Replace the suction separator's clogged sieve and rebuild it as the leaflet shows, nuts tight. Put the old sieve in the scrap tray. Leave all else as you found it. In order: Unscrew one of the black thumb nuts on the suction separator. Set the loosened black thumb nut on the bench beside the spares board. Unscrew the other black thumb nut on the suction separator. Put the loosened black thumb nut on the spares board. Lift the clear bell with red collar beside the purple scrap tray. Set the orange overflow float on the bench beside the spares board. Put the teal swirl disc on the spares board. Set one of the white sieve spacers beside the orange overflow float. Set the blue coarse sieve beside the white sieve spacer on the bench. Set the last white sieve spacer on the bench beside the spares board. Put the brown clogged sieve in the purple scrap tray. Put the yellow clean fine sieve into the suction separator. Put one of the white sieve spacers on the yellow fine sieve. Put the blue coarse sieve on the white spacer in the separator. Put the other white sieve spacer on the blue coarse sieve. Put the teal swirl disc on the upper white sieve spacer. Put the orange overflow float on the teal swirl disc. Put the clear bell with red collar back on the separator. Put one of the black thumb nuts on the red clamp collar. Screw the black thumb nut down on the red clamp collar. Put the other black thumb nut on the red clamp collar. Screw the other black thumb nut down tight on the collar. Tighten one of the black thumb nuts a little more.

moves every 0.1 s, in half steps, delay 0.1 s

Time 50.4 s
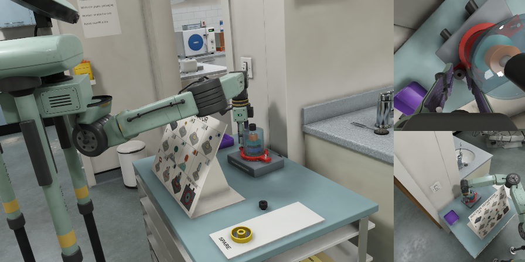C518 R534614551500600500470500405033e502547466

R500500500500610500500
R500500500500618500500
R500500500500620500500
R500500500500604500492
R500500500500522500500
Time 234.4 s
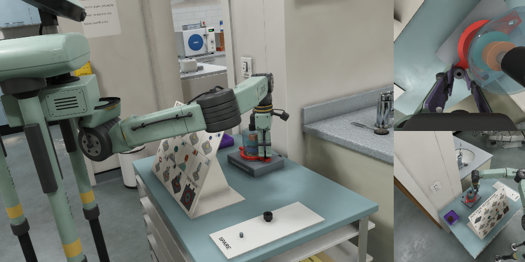C518 R550614520500600500538500593024e508550440

R500502500500620500500
R500500500500620500500
R500500500500614500500
R500500500500570500500
hold
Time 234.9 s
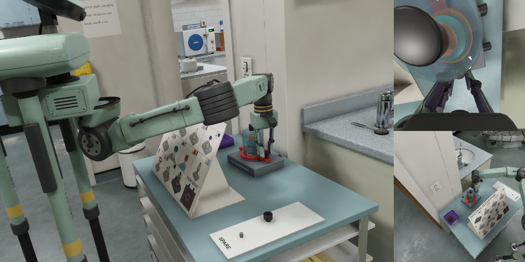C518 R550614520500600500599500511024e507545441

hold
R502500500500500500500
R502500500500492500510
R500500500500450500505
R500500500500406500500
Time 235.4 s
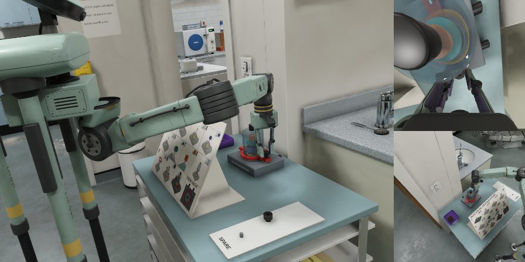C518 R550614520500600500597500525032e507546441

R500500500500386500500
R500500500500382500500
R500502500500380500500
R500500500500398500486
R500500500500482500500e502510500
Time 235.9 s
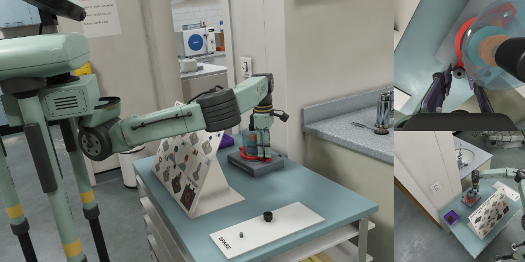C518 R550614520500600500526500597029e508551440

R500500500500570500500
R500500500500610500500
R500500500500618500500
R500500500500620500500
R500500502500604500510
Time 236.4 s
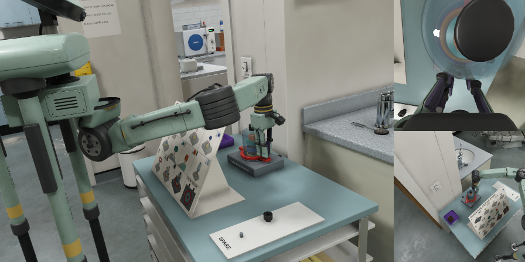C518 R550614520500600500587500550023e508548440

R502500502500520500505
R502500500500430500500
R500500500500390500500
R500500500500384500500
R500502500500382500500
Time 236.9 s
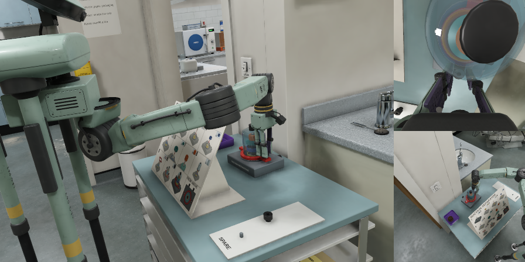C518 R550614520500600500562500578029e508549440

R500500500500396500492
R500500500500482500500
R500500500500570500500e498498498
R500500500500612500500
R500500500500618500500
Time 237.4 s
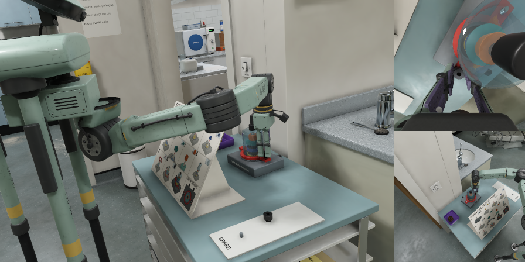C518 R550614520500600500557500582024e508551440

R500500500500620500496
R500500500500604500510
R500500500500520500505
R500500500500430500500
R500500500500388500500
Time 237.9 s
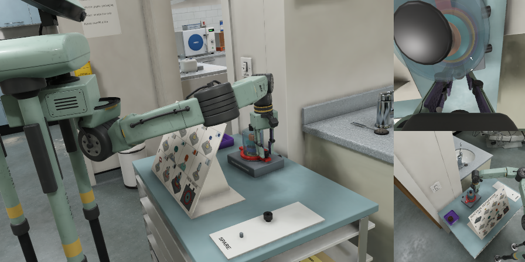C518 R550614520500600500594500534029e507547440

R500500500500380500500
R500500500500380500500
R500500500500398500491
R500502500500480500500
R500500500498568500500e500494502
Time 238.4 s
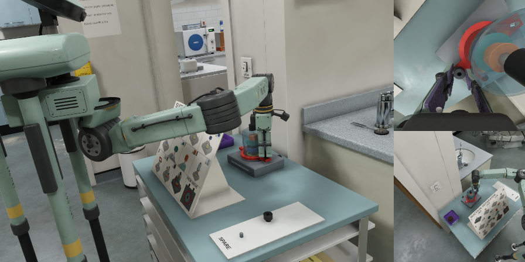C518 R550614520500600501530500595025e508551440

R500500500498612500500
R500500500500618500500
R500500500500618500500
R500500500500604500510
R500500500500520500505
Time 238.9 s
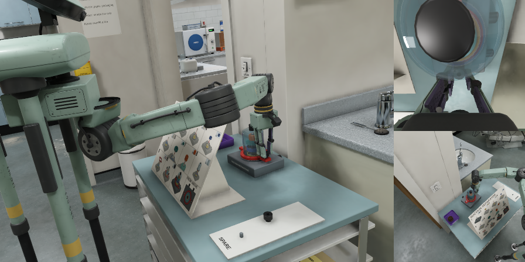C518 R550614520500600500595500531024e508547440

R500500500500432500500
R500500500500390500500
R500500500500380500500
R502500500500382500500
R500500500500398500491
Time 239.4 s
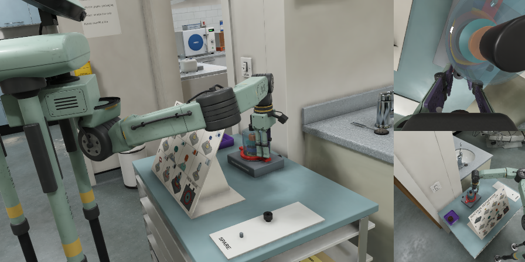C518 R550614520500600500542500591029e508550440

R500502500500482500500
R500500500500570500500e498494500
R502500500500612500500
R502500500500618500500
R502500500500618500500
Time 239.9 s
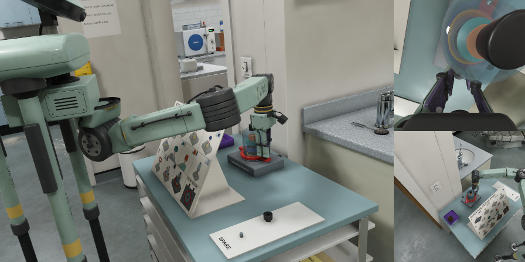C518 R550614520500600500573500568024e508550440

R502500500498614500500e497484504
R502500500498570500500
hold
R502500500500504500500
hold
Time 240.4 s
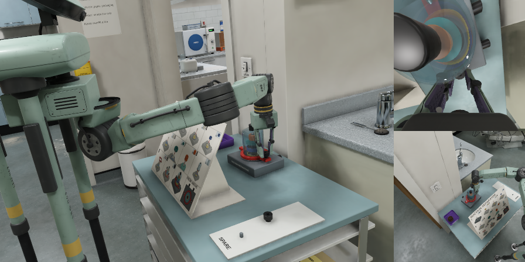C518 R550614520500600500599500510024e508546441

R502500500500492498510
R502500500500450498505
R502500500500406500500
R500500500500386500500
R500500500500382500500
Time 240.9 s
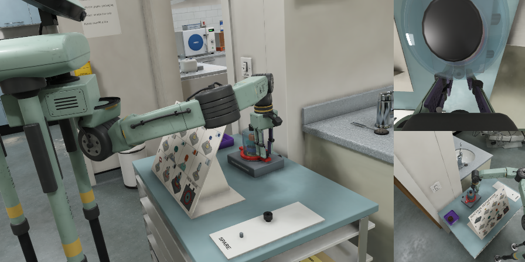C518 R550614520500600500584500554029e508548440

R500500500500382500500
R500500500500398500491
R500502500500478500500
R500500500500568500500
R500500500500610500500
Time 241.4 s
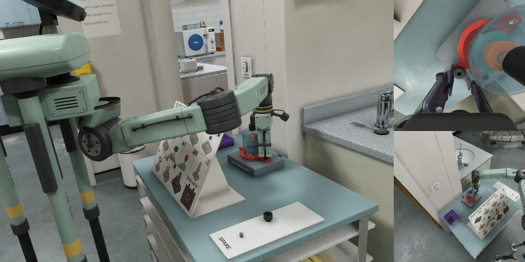C518 R550614520500600500538500593024e508551440

R500500500500620500500e498488502
R500500500500620500500
R500500500500600500510
R500500500500518500505
R500500500500432500500
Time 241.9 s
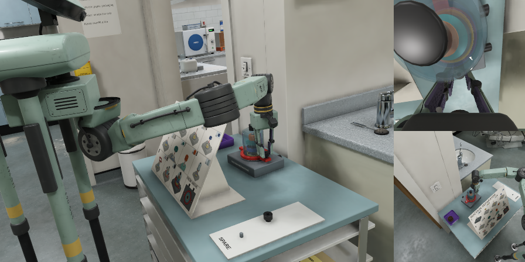C518 R550614520501600500598499521026e508547440

R500500500500390500500
R500500500500382500500
R500500500500380500500
R500502500500396500491
R500500500500480500500
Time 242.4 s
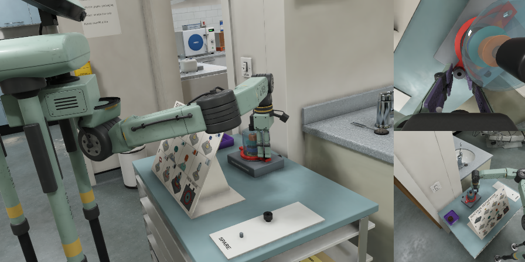C518 R550614520500600500534500594028e508551440

R500498500500570500500
R500498500498612500500e497484504
R500498500500618500500
R500498500500622500500
R500498502500610500500
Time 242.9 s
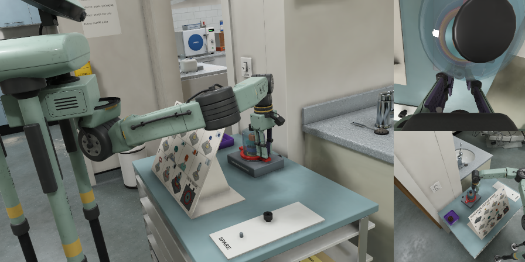C518 R550615520500600500592500540024e508548440

R502498502500570500500
R502498502500524500500
hold
hold
R500500500500500500500
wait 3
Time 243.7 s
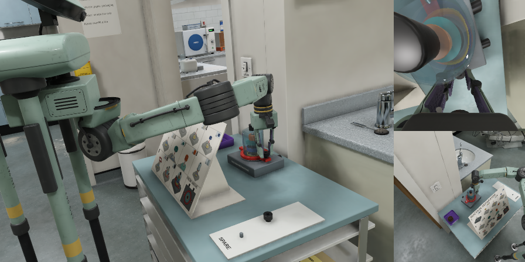C518 R550615520500600500600500509024e507546441

R500500500500500500511
hold
hold
hold
hold
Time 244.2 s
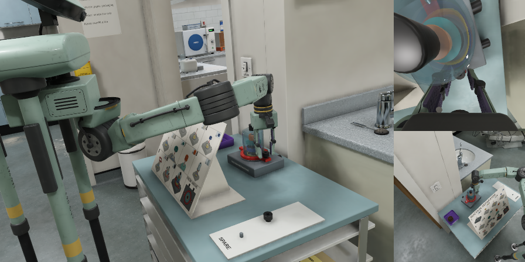C518 R550615520500600500600500509035e507546441

hold
R500478500500490500500
R501456496502478500500
R497442477502452500500
R493444456500426500500
R489456443500412500500
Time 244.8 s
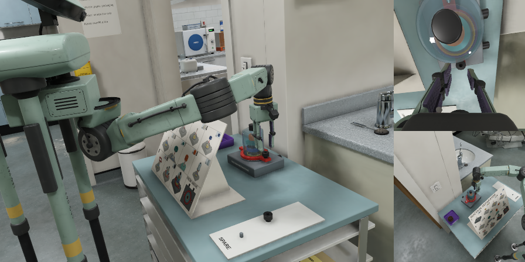C518 R549605517500600500594500535035e506543439

R487472434500406500500
R487484432500402500500
R489490434498400500500
R488496438498402502500
R488500440500404502500e477530452
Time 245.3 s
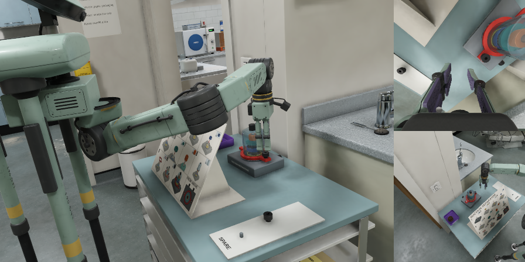C518 R546599499501600500531500595035e499544424

R488502438500402500500e475532452
R490504441500400500500e474528456
R489506443500404502500e475528460
R489506443498402500500
R489508443498402500500
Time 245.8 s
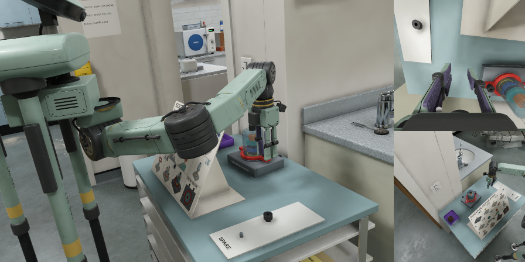C518 R543600483500600500444500583036e492552411

R489510443500402500500e462496464
R490512441500402502500e460498463
R488512440498402500500e462516464
R488516440500404500500e464526466
R488518436500404502500e456498467
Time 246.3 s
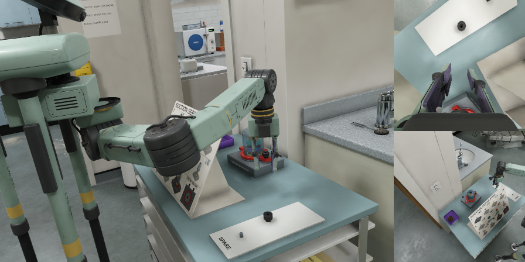C518 R540603467501600500400501505035e482556401

R487522432500402502500e452498466
R486524430500402500500
R486534428500406500500
R488540430498416500500
R490540451498446500500
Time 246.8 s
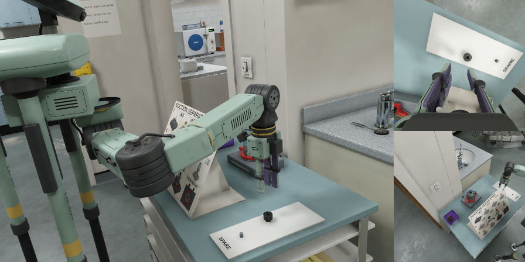C518 R536611446500600500439500421035e466562390

R495536473
R498522489
R500508498500500500500
R500500500
hold
hold
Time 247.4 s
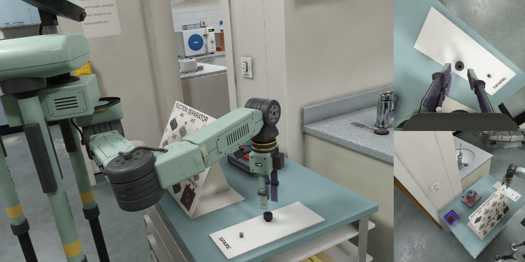C518 R535616443500600500447500415035e463565388

Re500474502
Re493440503
Re491432504
R500498500e494434509
Re495430513
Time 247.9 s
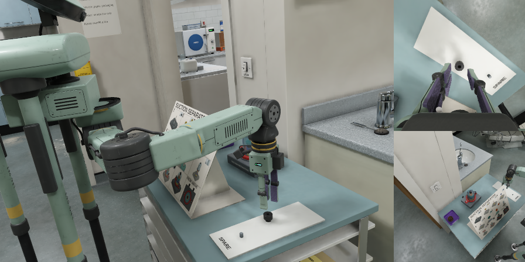C518 R535617443500600500447500415035e462556389

Re493438513
hold
hold
hold
R500522500
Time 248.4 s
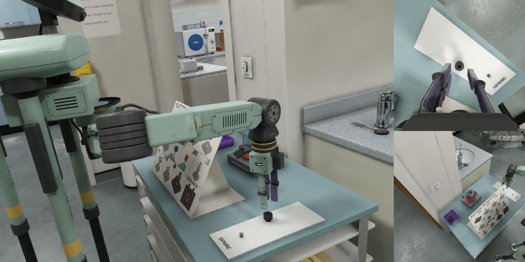C518 R535616443500600500447500415035e462544391

R500544498
R500550498
R498544500
R500526500
R500508500
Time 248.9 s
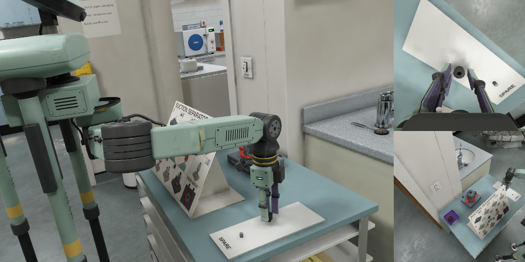C518 R535627442500600500447500416036e463549390

hold
R500500500500500500480
hold
R500500500
hold
hold
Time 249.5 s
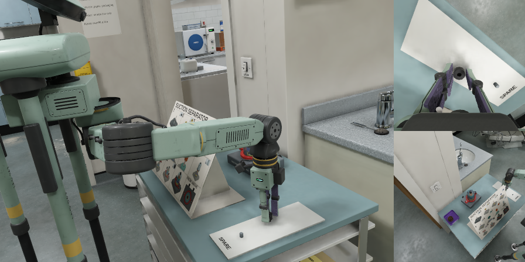C518 R535627442500600500447500415025e463550390

hold
hold
hold
hold
hold
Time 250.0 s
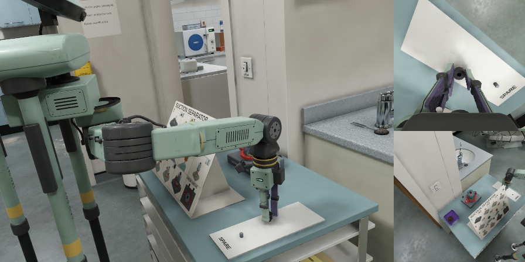C518 R535627442500600500447500415023e463550390

R502476502
R505452507
R514428521500498500500
R525420540500496500500
R527418560500494500500
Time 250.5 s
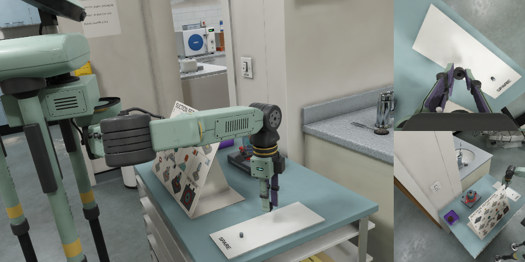C518 R536618444500600500447500415023e464545392

R522428574500494502500e549476539
R517434587500494500500e557494540
R514442593500494500500
R507448595500494500500
R502452600500494500500
